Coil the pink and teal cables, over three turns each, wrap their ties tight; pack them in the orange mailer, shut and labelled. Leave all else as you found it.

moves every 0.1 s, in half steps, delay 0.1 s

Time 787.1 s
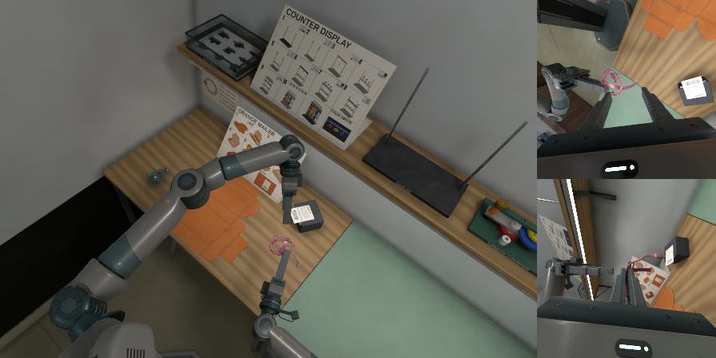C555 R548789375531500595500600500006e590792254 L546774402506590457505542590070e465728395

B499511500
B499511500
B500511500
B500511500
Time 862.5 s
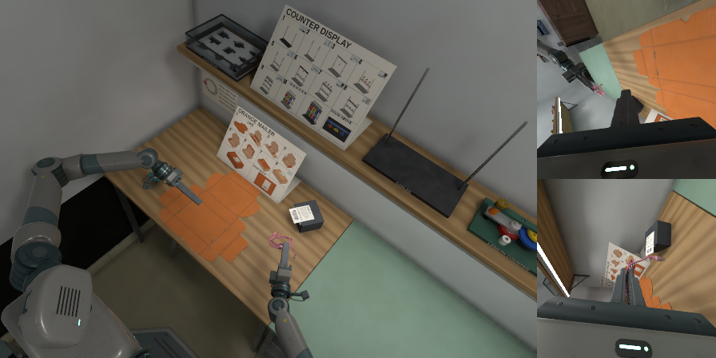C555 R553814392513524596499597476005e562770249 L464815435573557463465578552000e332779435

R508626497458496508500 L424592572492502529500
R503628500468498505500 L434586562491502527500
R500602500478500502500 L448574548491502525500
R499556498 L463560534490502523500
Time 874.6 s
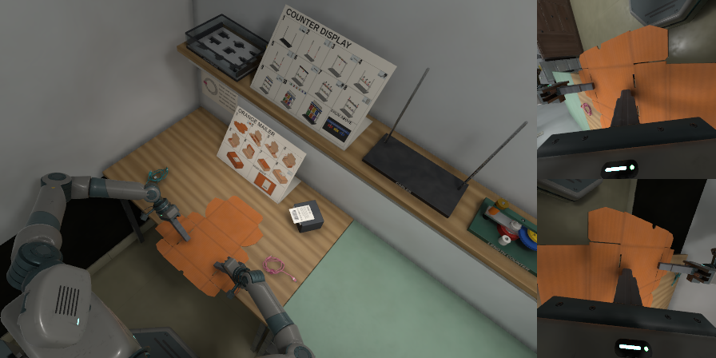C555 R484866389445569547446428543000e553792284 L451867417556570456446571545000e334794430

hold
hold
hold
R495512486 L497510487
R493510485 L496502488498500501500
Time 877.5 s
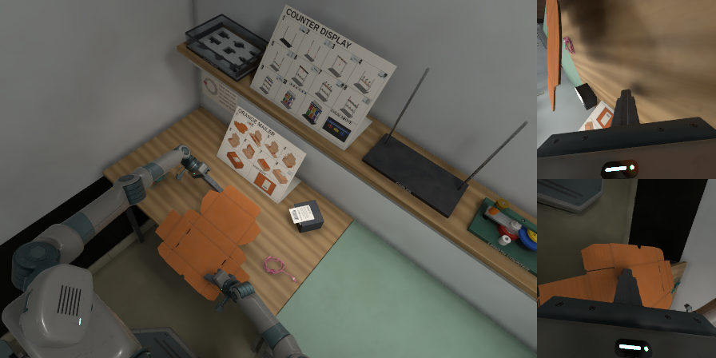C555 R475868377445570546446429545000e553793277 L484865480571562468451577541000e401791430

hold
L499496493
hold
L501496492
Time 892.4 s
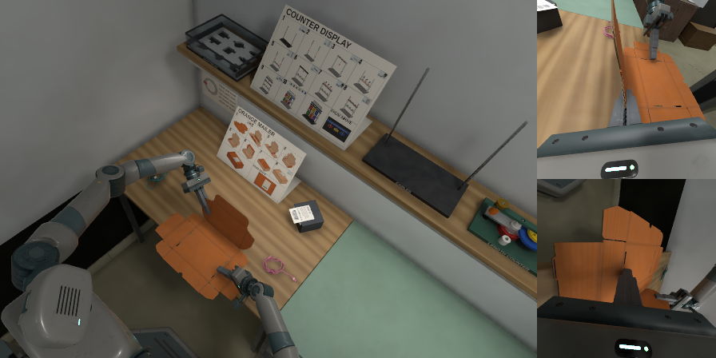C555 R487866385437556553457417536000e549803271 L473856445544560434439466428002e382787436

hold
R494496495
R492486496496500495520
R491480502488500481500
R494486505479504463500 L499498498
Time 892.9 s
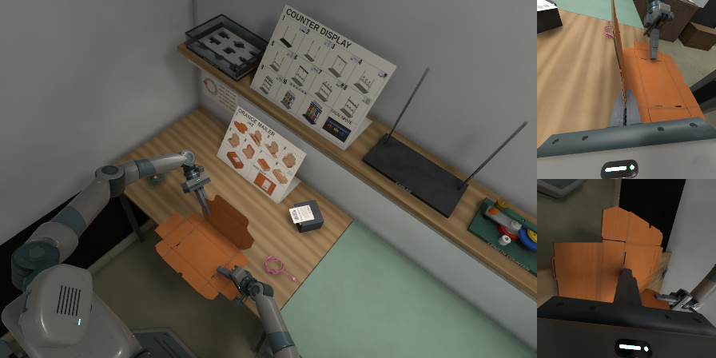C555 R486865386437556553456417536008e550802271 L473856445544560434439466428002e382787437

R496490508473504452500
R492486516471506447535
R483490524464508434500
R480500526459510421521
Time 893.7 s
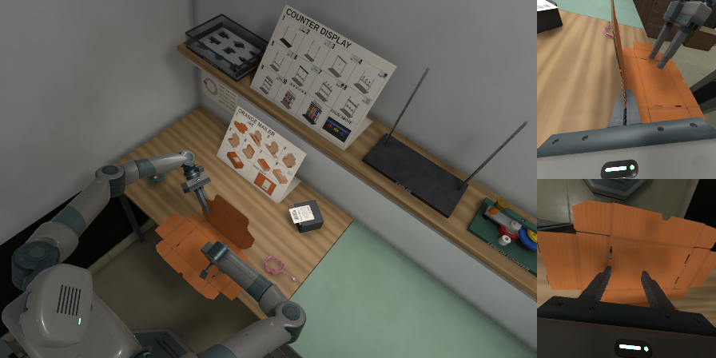C555 R481864393497597524424482562070e542782318 L473856446545560433439466428002e382787437

R492528499e456544524
R499522496498500497500
R502516496
hold
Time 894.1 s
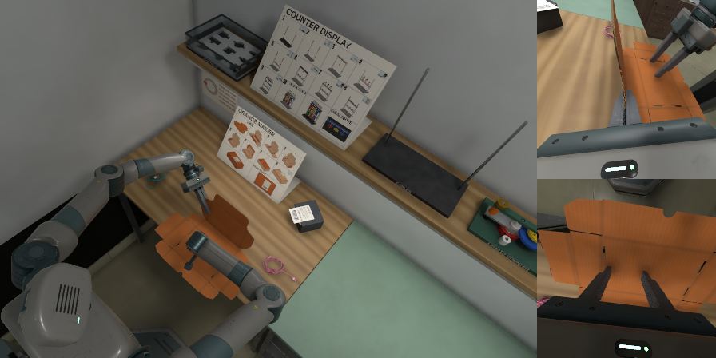C555 R478868395514598516424501565070e531788328 L472856446545560434439466428002e382787437

hold
hold
R502518496
R502520496
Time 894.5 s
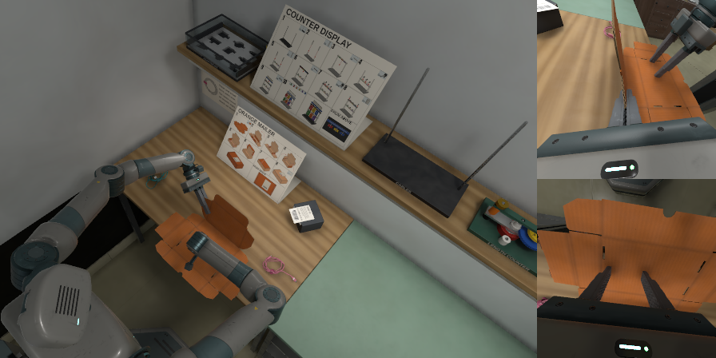C555 R478868395513598516424500565070e531789328 L472856446545560434439466428002e382787437

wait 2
L499490496
L495478496
L492466493e482478509
L489458489
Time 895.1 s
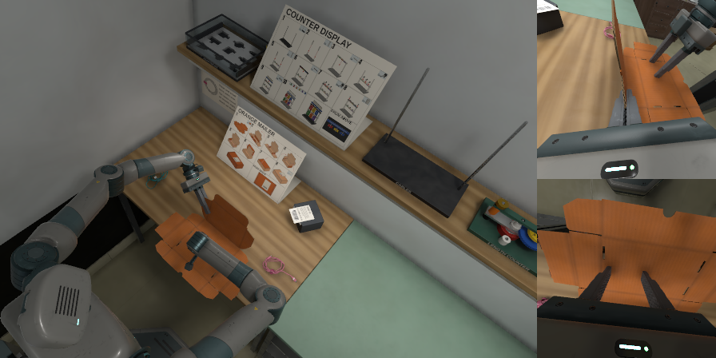C555 R478868395513598516424500565070e531789327 L472855446545560434439467428002e381787437

L484456482498500501500
R502522496 L482456476
R502522496 L477460470
L476464466
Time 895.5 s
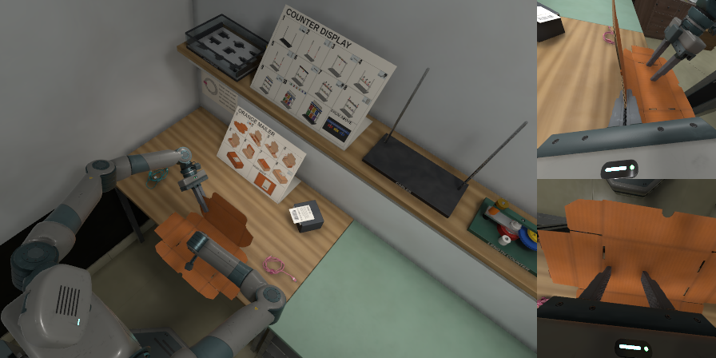C555 R478867395513598516423500564070e531789328 L470849444546561435440468427002e373783439

L475472464496502505500
L475478464493502508500
L477486467
L479492470492504509500
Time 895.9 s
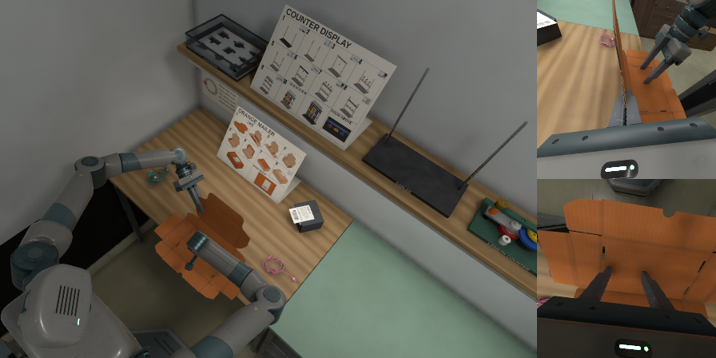C555 R478868395513598516423500563070e531789327 L467843440547561435440468427002e365780440

hold
hold
L495502491496502505500
hold
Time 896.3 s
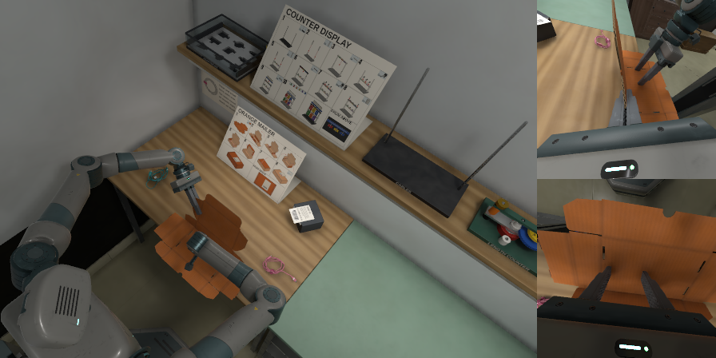C555 R478868395513598516423500563070e531789327 L464842437545560434440465428002e363780440

hold
hold
L491504485501502502500
L484502477504502499500
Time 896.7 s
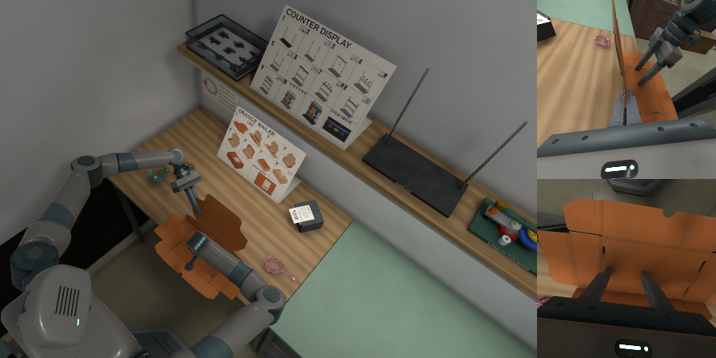C555 R478868395513598516423500563070e531789327 L464842437545560434441464428002e363780440

L478504469506502495500
L475506464508502494500
L475510464509502493500e456496496
L477512467509502493500
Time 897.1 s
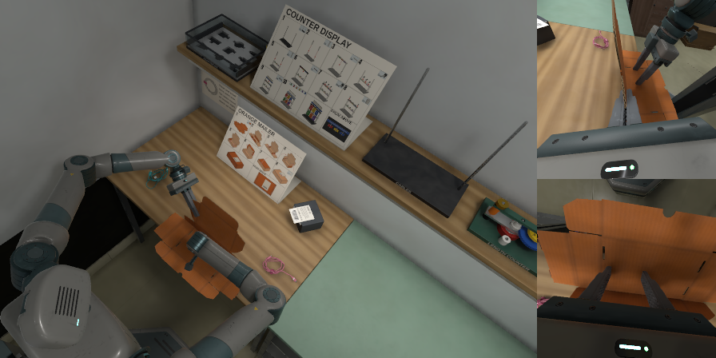C555 R478868395513598516423500564070e531789328 L462841434547561436439470426002e356779440

L483512475506502495500
R502522496
hold
hold
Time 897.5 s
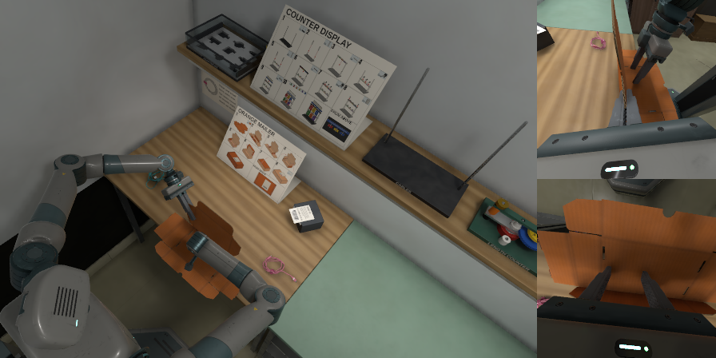C555 R478868395513598516423500564070e531789327 L459842430550562440438477425002e349778440

hold
L494508489501502502500
L491506485503502500500
L486510478504502499500
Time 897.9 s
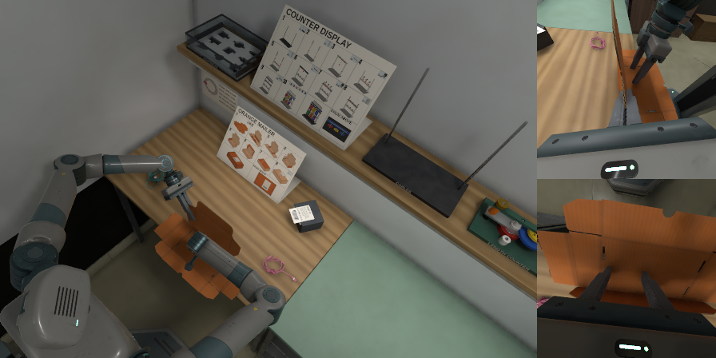C555 R478868395513598516423500564070e531789327 L458842430550562440438477425002e349778440

L484514477504500499500
L484518477502502499500
L484520479502502499500
L485520481502502499500
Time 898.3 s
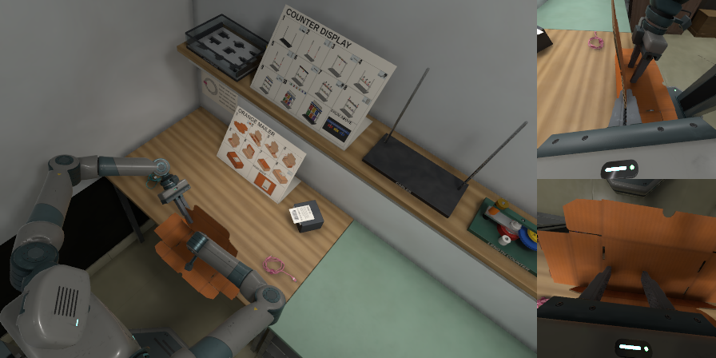C555 R478868395513598516423500564070e531789327 L456844427551563442437481424002e345778439

L488520484503500498500
hold
hold
hold
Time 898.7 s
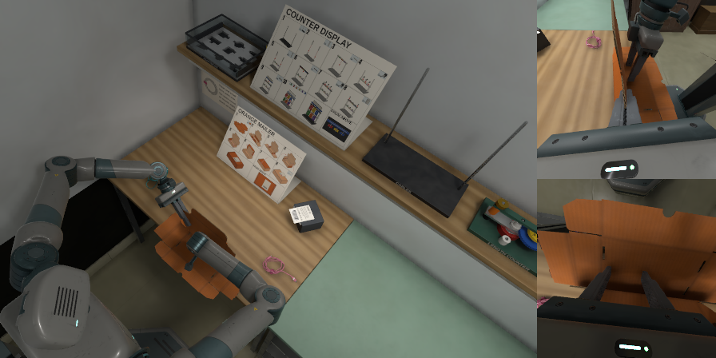C555 R478868395513598516423500564070e531789327 L454845425553563443437484424002e342779438

hold
L495510494502502499500
L493512491505500496500
L490516487506500495500
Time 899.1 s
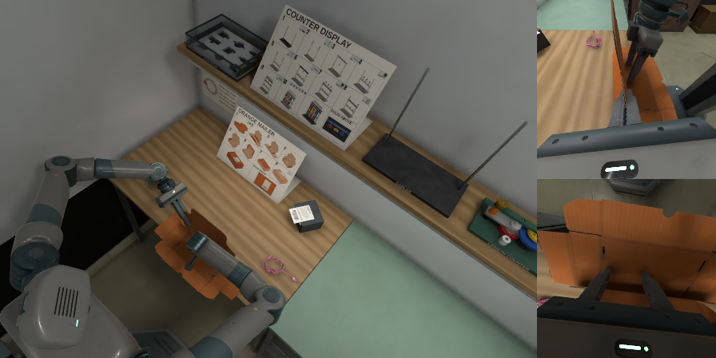C555 R478868395513598516423500564070e531789328 L454845424553563443437485424002e341779438

L489520486506500495500
L491518489503502498500
hold
hold
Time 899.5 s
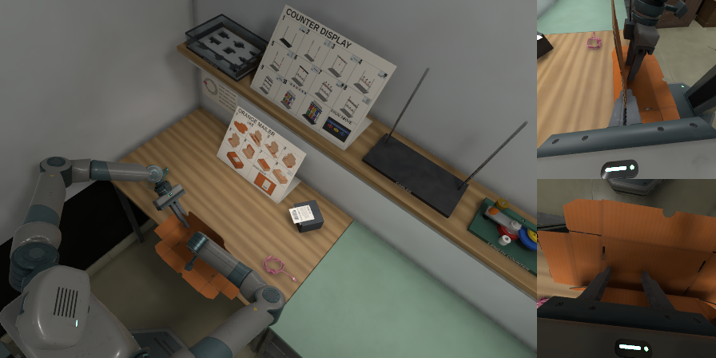C555 R478868395513598516423500564070e531789328 L453846423555564447437491423002e338779437

hold
hold
hold
hold
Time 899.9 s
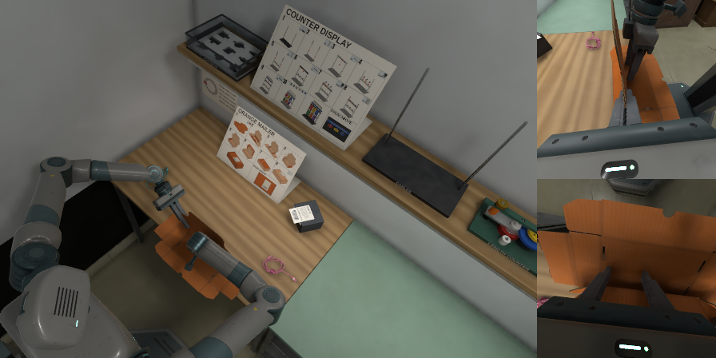C555 R478868395513598516423500564070e531789328 L453847423555564446436491424002e338779437

hold
hold
L505498506493500508500
L514484515487500513500
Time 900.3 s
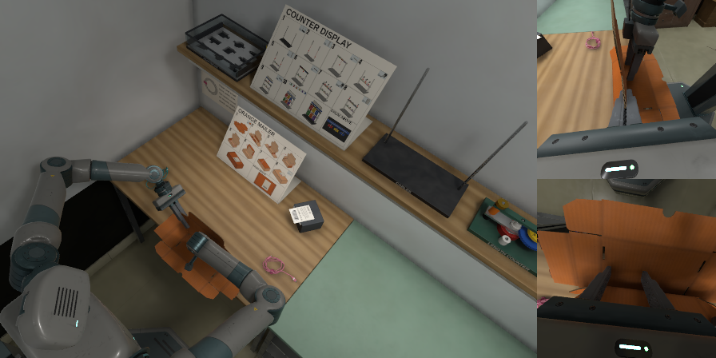C555 R478868395513598516423500564070e531789328 L453847423555564446436491424002e338779437

L522474526484500515500
L527472532485500514500
L530476535485500514500
L532482538487500513500
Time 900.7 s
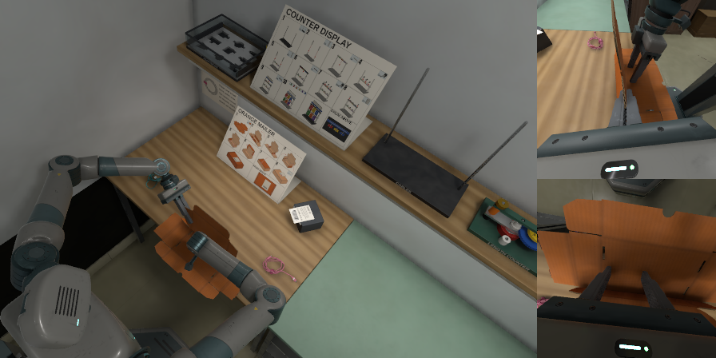C555 R478868395513598516423500564070e531789328 L457843428551563441437480425002e344778438

L535488539487502513500
L536494540490500510500
L536502540490500510500e585500508
L534506537492500509518
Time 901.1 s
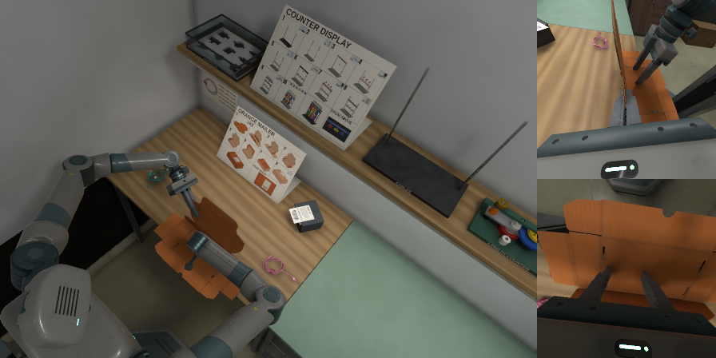C555 R478868395513598516423500564070e531789328 L462841435547561436439470427002e356779440

L525506529
L515506516498500504534
hold
hold
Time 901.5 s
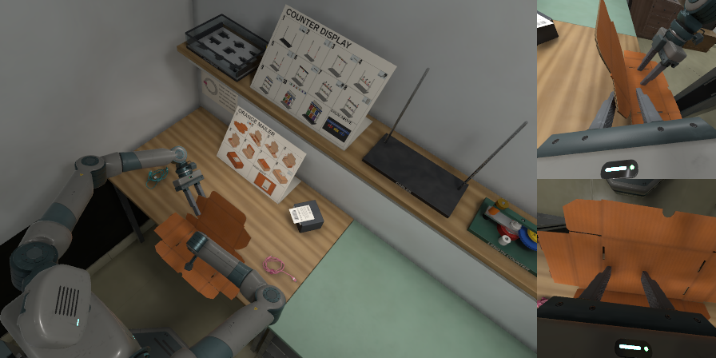C555 R478868395513598516423500564070e531789328 L466842439545560434440466428045e366779440

hold
L502500499500500500515
hold
hold
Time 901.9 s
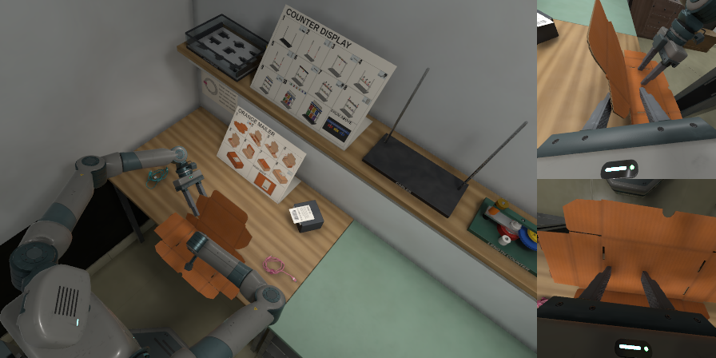C555 R478868395513598516423500564070e531789328 L466843439545560434440466428060e367779440

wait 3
L502500499
hold
hold
L487476533495500504500
L470452566492500509494
L450422595
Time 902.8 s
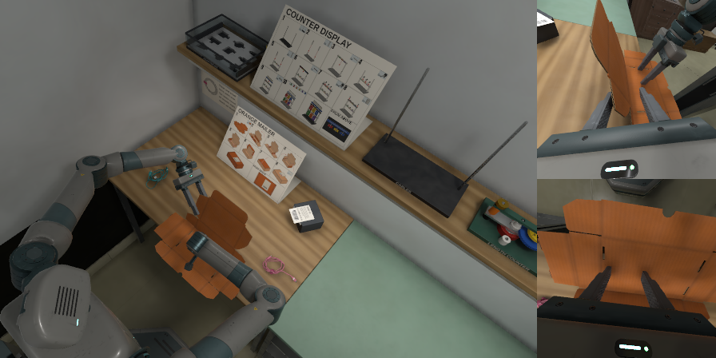C555 R478868395513598516423500564070e531789328 L465841442544560433440464428060e367779440

L437414592503504500500
L425428563525518490494
L422454523546536484500e431444513
L420482476558550480494
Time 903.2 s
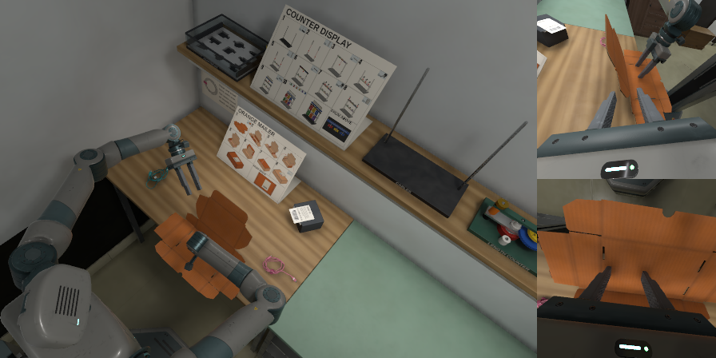C555 R478868395513598516423500564070e531789328 L455828456541563434436469430048e368772442

L422502442558554477500
L422520413556556474494
L425532394552556472500
L431542376551560468494
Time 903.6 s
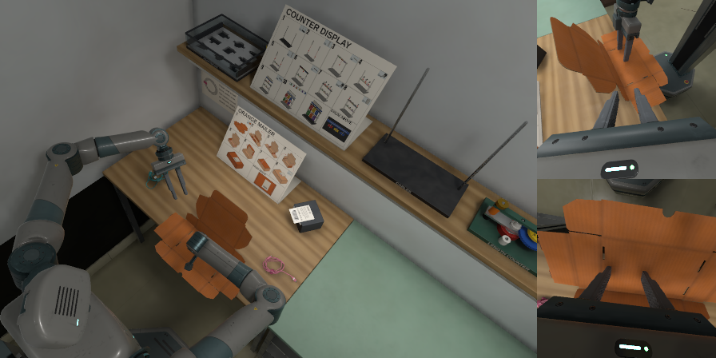C555 R478868395513598516423500564070e531789328 L441829447533579448414502449036e348765442

L438556356550564463500e385502463
L446566339554570458494
L460576331553576451500
L475580332554580445494
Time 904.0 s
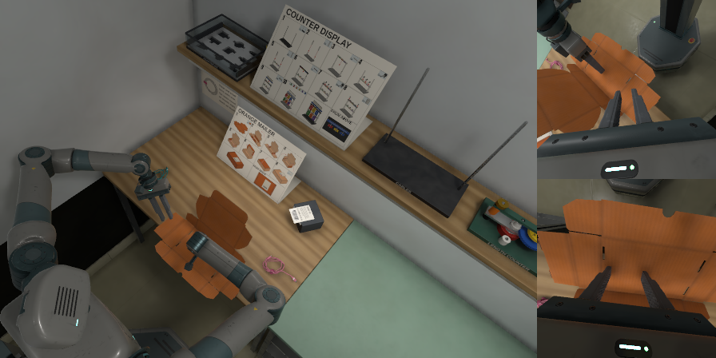C555 R478868395513598516423500564070e531789327 L430839423534586462406532490024e327765436

L501576352550582441500
L518570374547576440494
L521572390534552456500
L513582396522524473496
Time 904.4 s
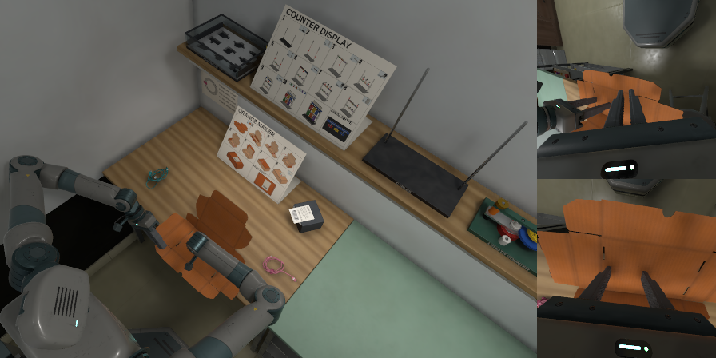C555 R478868395513598516423500564070e531789327 L429852398548582469430557544012e317771431

L517596411515500486500
L524608430514490489497
L537608456519482485500
L541604478524478482500
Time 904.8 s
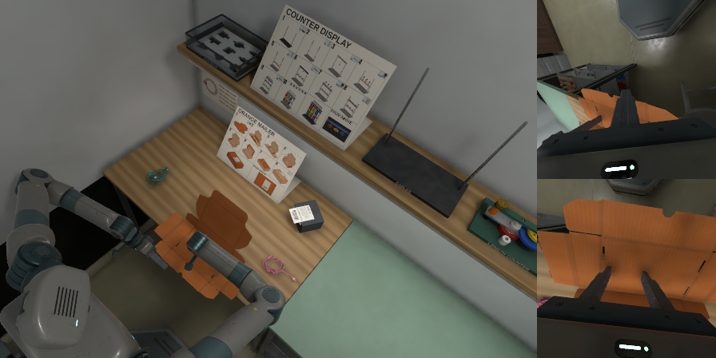C555 R478868395513598516423500564070e531789328 L432869384555580476437558551000e319786427

L544588498526474478500
L545566526527474479500e500594434
L541536539524478482500e497568447
L529504533521482484500e494544459
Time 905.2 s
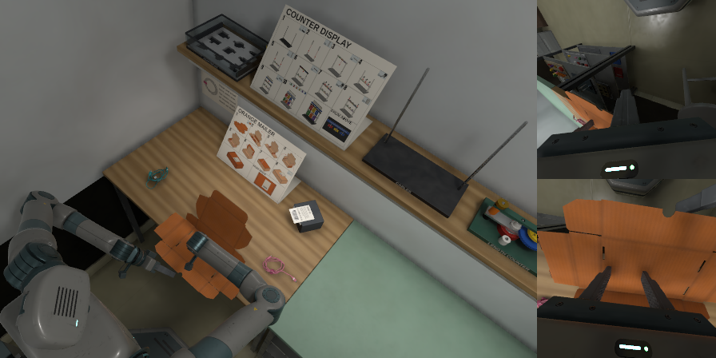C555 R478868395513598516423500564070e531789328 L440883384567575495437559551000e320805416

L511474517514486489500
L497446500509490493500
L492428493
L496422495
